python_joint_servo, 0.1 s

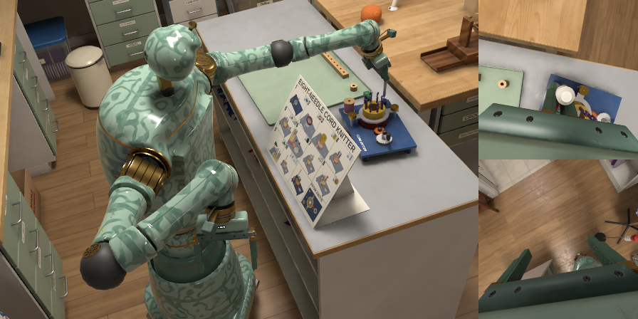R joints 156 77 -124 137 -146 148 -113, 345 -399 283, 10 -41 -91, -96 -26 1, 110. L joints 78 48 -43 55 81 -101 56, 646 545 166, 34 20 -92, 49 -87 0, 9. Torso joints 282. Base. Camera 659 -1030 1241, -27 69 -68, 96 25 -12
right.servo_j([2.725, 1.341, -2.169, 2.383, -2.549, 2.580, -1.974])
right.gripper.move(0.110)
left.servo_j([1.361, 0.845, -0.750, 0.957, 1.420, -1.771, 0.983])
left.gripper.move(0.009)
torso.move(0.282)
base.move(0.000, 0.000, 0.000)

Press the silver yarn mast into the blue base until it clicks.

right.servo_j([2.725, 1.342, -2.170, 2.383, -2.549, 2.579, -1.975])
left.servo_j([1.341, 0.846, -0.750, 0.962, 1.411, -1.748, 0.979])
left.gripper.move(0.000)
